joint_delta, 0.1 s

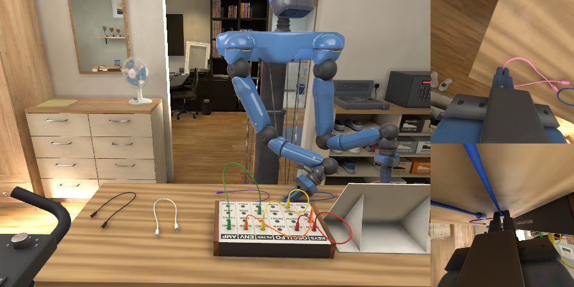R joints -47 27 58 -43 -113 -62, 465 -8 818, 16 -75 -64, 98 21 0, 10. L joints 35 4 116 0 -112 -17, 396 437 879, 12 8 -99, 30 -95 -4, 2. Torso joints 667. Base. Camera 1521 -324 1469, -94 0 -35, -1 100 1

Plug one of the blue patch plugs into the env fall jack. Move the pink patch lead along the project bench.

R501500499501502501491 L477574422499502445498 B500500500
